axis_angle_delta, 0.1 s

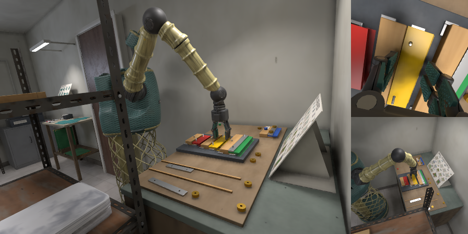R 636 -423 78, 0 0 -100, 88 -47 0, 58. Camera 563 -1425 404, -17 97 -19, 98 15 -12

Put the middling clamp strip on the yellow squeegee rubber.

position: -0.4 -0.6 2.5; rotation: 0.02 -0.01 -1.00 1.8
